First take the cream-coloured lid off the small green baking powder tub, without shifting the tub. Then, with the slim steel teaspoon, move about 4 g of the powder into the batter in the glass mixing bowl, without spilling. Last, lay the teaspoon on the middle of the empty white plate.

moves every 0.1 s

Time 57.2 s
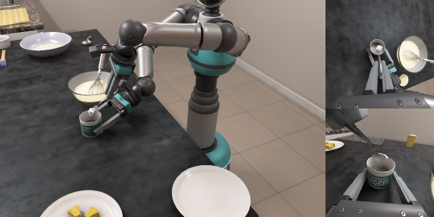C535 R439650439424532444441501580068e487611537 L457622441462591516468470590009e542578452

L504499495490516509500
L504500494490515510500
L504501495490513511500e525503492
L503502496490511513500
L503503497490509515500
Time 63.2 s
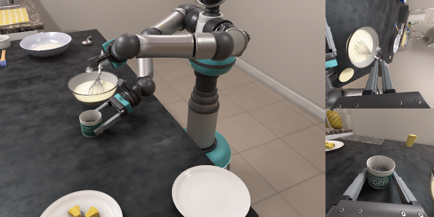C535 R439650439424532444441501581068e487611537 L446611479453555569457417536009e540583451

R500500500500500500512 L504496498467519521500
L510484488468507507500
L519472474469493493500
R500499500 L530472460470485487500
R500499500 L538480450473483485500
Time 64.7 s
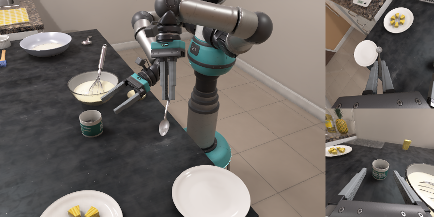C535 R455633450425532442439500579080e479596544 L505605404504585447408523531009e565570451

R512462517504494496500 L540528453482474501500e516527487
R513463522506491495500 L538533456480475502500e514532487
R512467522506490494500 L534539460478476504500e511535488
R511472520505491494500 L530544465477476506500e507535490
R508480515504494496500 L524550472476478508500
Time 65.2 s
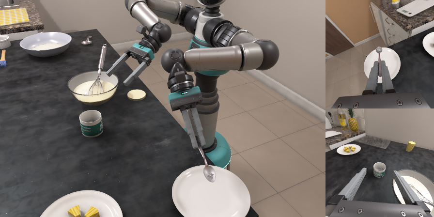C535 R462615461438545435427500569080e471580559 L524626382529561426404517477009e572587444

R505488509503496498500 L517551480475481508500
R502495503 L510542487480487506500
L506529493487491504500e489515498
R500500500 L503516497493495503500e495510499
hold
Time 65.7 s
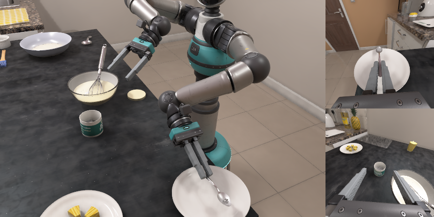C535 R463613462440547435426499567080e470578562 L528643377539542418410500457009e567597442

hold
hold
hold
hold
hold
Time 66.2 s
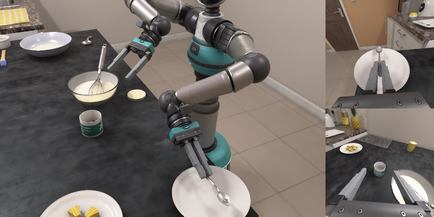C535 R463613462440547435426499567080e470578562 L528643377539542418410500457009e567597442

hold
hold
hold
hold
hold
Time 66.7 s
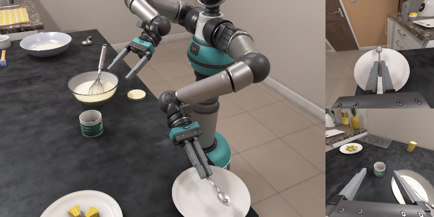C535 R463613462440547435426499567080e470578562 L528643377539542418410500457009e567597442

hold
hold
hold
hold
hold
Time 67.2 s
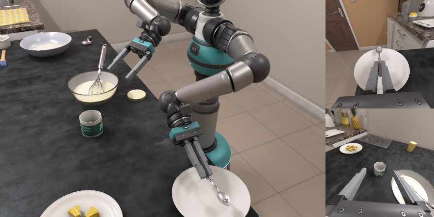C535 R463613462440547435426499567080e470578562 L528643377539542418410500457009e567597442

hold
hold
hold
hold
hold
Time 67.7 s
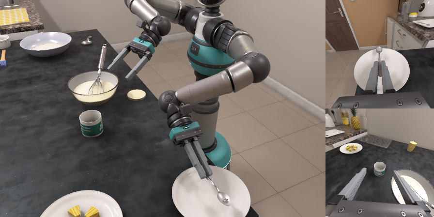C535 R463613462440547435426499567080e470578562 L528643377539542418410500457009e567597442

hold
hold
hold
hold
hold
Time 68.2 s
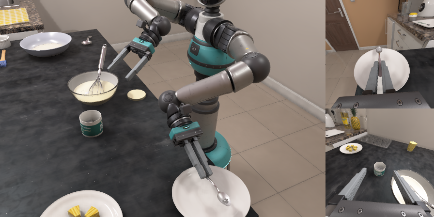C535 R463613462440547435426499567080e470578562 L528643377539542418410500457009e567597442

hold
hold
hold
hold
hold
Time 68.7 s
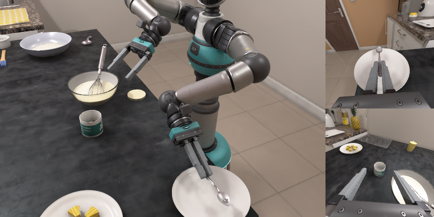C535 R463613462440547435426499567080e470578562 L528643377539542418410500457009e567597442

hold
hold
hold
hold
hold
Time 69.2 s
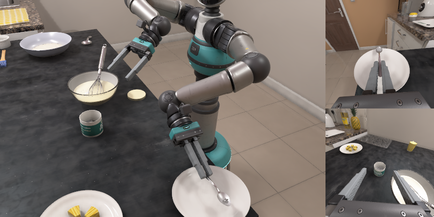C535 R463613462440547435426499567080e470578562 L528643377539542418410500457009e567597442

hold
hold
hold
hold
hold
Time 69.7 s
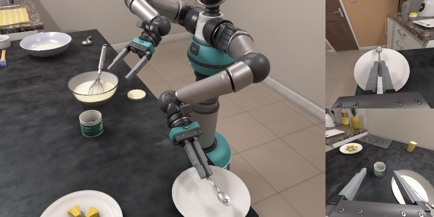C535 R463613462440547435426499567080e470578562 L528643377539542418410500457009e567597442

hold
hold
hold
hold
hold
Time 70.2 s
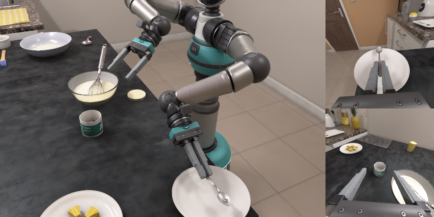C535 R463613462440547435426499567080e470578562 L528643377539542418410500457009e567597442

hold
hold
hold
hold
hold
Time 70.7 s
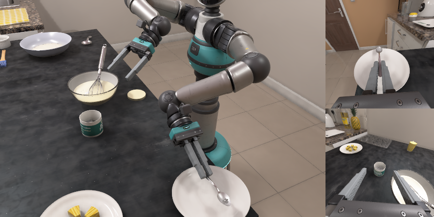C535 R463613462440547435426499567080e470578562 L528643377539542418410500457009e567597442

hold
hold
hold
hold
hold
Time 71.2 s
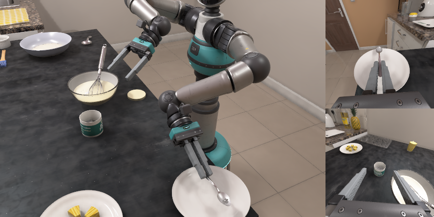C535 R463613462440547435426499567080e470578562 L528643377539542418410500457009e567597442

hold
L499505501
L498511501
L497515501
L497517501501500500500
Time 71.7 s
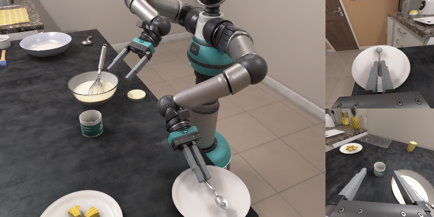C535 R463613462440547435426499567080e470578562 L527647378539542418410500457009e565598442

L498514501
L499509500
L500505500
L500503500
L500502500
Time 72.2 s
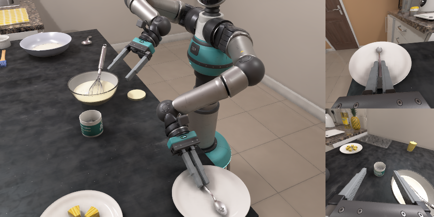C535 R463613462440546435426499567080e470578562 L527652378539543419410500457009e564600442

hold
hold
hold
hold
hold
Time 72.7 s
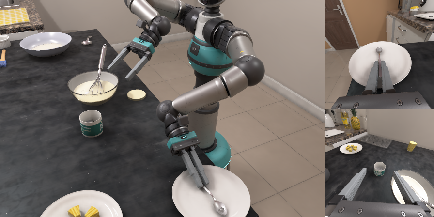C535 R463613462440547435426499567080e470578562 L527652378539543419410500457009e563600442

hold
hold
hold
L500500500500500500521
hold
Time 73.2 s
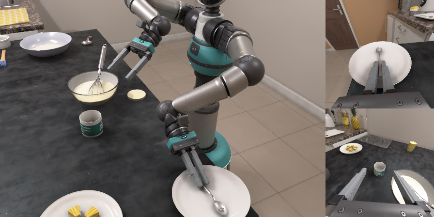C535 R463613462440547435426499567080e470578562 L527652378539543419410500457015e563600442

L500500499
hold
L500499500
L500494500
L500487500500500500508
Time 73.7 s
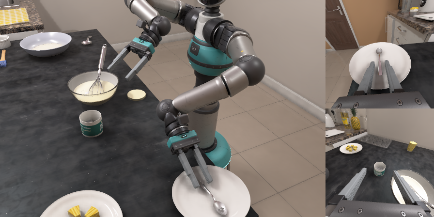C535 R463613462440547435426499567080e470578562 L527651378539543419410500457030e564599442

L499477503
L497467506500500500525
L495459510
L493455515500500500528
L493456516e500482503
